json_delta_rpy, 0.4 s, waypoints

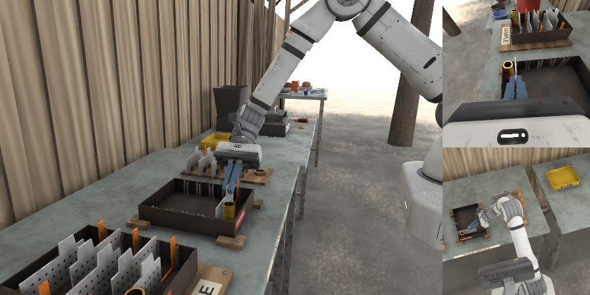R 553 285 86, -9 81 -58, 99 11 0, 3. Base. Camera 291 877 372, 41 -87 -28, -90 -43 0

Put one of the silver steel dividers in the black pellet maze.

{"arm": {"position": {"x": 0.2, "y": 0.2, "z": -14.5}, "rotation": {"roll": 0.0, "pitch": -0.1, "yaw": 0.0}, "grip": 0.00}}
